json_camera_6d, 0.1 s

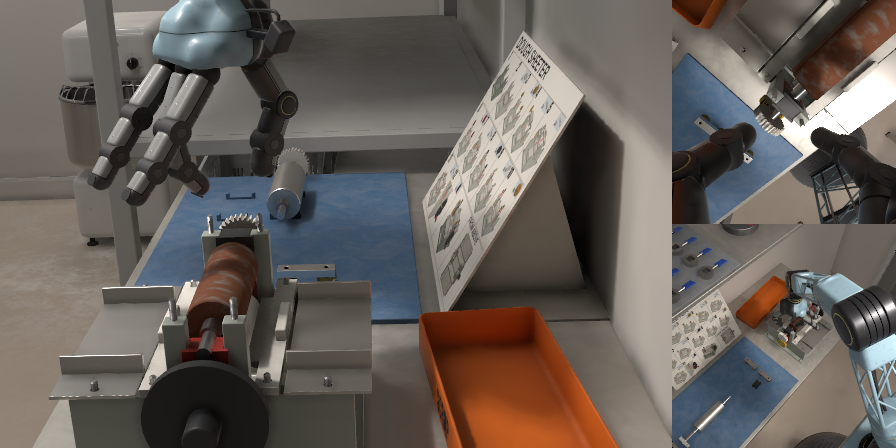R -106 -58 964, 4 93 36, -75 26 -60, 53, tips 0 -39 176, 30 122 159, 0 37 178, -30 124 157. Camera 503, -4 -94 -35
{"arm": {"position": [-0.106, -0.058, 0.964], "rotation": [0.655, 0.246, -0.715, -0.755, 0.265, -0.600], "gripper": 0.053, "thumb": [0.000, -0.039, 0.176], "index": [0.030, 0.122, 0.159], "middle": [0.000, 0.037, 0.178], "ring": [-0.030, 0.124, 0.157]}}

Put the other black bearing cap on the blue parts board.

{"arm": {"position": [-0.103, -0.041, 0.961], "rotation": [0.574, 0.262, -0.776, -0.818, 0.242, -0.522], "gripper": 0.053, "thumb": [0.000, -0.040, 0.176], "index": [0.030, 0.125, 0.157], "middle": [0.000, 0.037, 0.178], "ring": [-0.030, 0.124, 0.158]}}
